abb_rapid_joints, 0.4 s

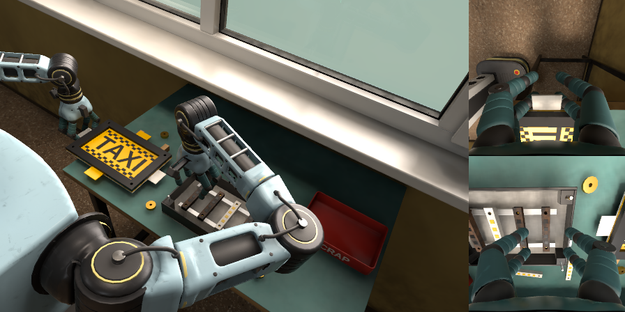R joints 76 37 -75 114 -98 100 163, 411 -99 76, 0 0 -100, -1 100 0, 54, tips 19 -35 131, 19 35 131, -19 35 131, -19 -36 131. L joints 74 78 -85 120 -98 82 43, 395 318 13, 0 0 -100, 100 2 0, 25, tips 19 20 131, 19 -20 131, -19 -20 131, -19 20 131. Torso joints 573. Base. Camera -11 -420 731, 62 32 -72, 55 -83 10
T_ROB_R: MoveAbsJ [75.5,37.3,-75.3,113.6,-98.5,100.0,163.5], vmax, fine, tool0;
T_ROB_R: g_MoveTo 53.6;
T_ROB_R: Set_thumb [18.7,-34.7,131.1];
T_ROB_R: Set_index [18.6,35.1,130.9];
T_ROB_R: Set_middle [-18.6,35.3,131.1];
T_ROB_R: Set_ring [-18.6,-35.6,130.9];
T_ROB_L: MoveAbsJ [73.5,78.2,-84.7,119.8,-98.3,82.3,43.0], vmax, fine, tool0;
T_ROB_L: g_MoveTo 24.7;
T_ROB_L: Set_thumb [18.8,20.4,130.8];
T_ROB_L: Set_index [18.6,-20.4,130.9];
T_ROB_L: Set_middle [-18.6,-20.0,131.2];
T_ROB_L: Set_ring [-18.6,20.1,131.3];
Set_torso [573.2];
Set_base [0.0,0.0,0.0];

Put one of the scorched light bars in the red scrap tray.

T_ROB_R: MoveAbsJ [75.1,37.6,-75.6,113.6,-99.0,99.5,163.6], vmax, fine, tool0;
T_ROB_R: g_MoveTo 54.1;
T_ROB_R: Set_thumb [18.7,-34.9,131.2];
T_ROB_R: Set_index [18.6,35.5,131.0];
T_ROB_R: Set_middle [-18.6,35.1,131.1];
T_ROB_R: Set_ring [-18.6,-35.6,130.8];
T_ROB_L: MoveAbsJ [73.6,78.2,-84.7,119.9,-98.2,82.3,43.0], vmax, fine, tool0;
T_ROB_L: g_MoveTo 25.1;
T_ROB_L: Set_thumb [18.8,20.6,130.8];
T_ROB_L: Set_index [18.6,-20.7,130.9];
T_ROB_L: Set_middle [-18.6,-12.4,128.7];
T_ROB_L: Set_ring [-18.6,12.1,128.3];
Set_base [0.0,-0.1,0.0];
